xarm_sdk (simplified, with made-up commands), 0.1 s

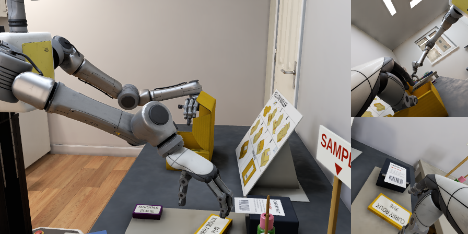R 769 -504 862, 7 6 -100, 94 -34 5, 93, tips 10 -2 135, 24 105 137, 7 110 136, -12 109 132. L 672 207 873, -4 -81 -59, 3 59 -81, 23, tips 15 -31 135, 25 -70 135, 6 -71 135, -11 -71 131. Base. Camera 796 -1255 1275, -12 96 -26, 99 12 -1
right.set_servo_cartesian([769.3, -503.7, 862.4, 177.2, -4.6, 70.2])
right.set_gripper_position(765)
right.move_thumb(9.9, -2.2, 134.6)
right.move_index(24.5, 104.9, 137.0)
right.move_middle(6.7, 109.8, 135.5)
right.move_ring(-11.6, 109.0, 131.6)
left.set_servo_cartesian([672.2, 207.3, 873.2, -125.9, 0.1, 176.8])
left.set_gripper_position(191)
left.move_thumb(15.3, -31.1, 134.7)
left.move_index(25.0, -70.4, 135.3)
left.move_middle(6.3, -70.6, 135.0)
left.move_ring(-11.3, -71.4, 131.4)
base.move(0.0, 0.0, 0.0)

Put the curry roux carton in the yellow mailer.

right.set_servo_cartesian([771.6, -503.9, 862.6, 177.8, -4.6, 69.6])
right.set_gripper_position(745)
right.move_thumb(9.9, -0.7, 134.1)
right.move_index(24.5, 103.7, 135.6)
right.move_middle(6.7, 105.8, 135.6)
right.move_ring(-11.6, 104.6, 131.6)
left.move_thumb(15.1, -30.9, 134.1)
left.move_index(24.6, -70.7, 135.0)
left.move_middle(6.2, -70.8, 135.1)
left.move_ring(-11.4, -72.0, 131.4)
base.move(0.0, 0.1, 0.0)
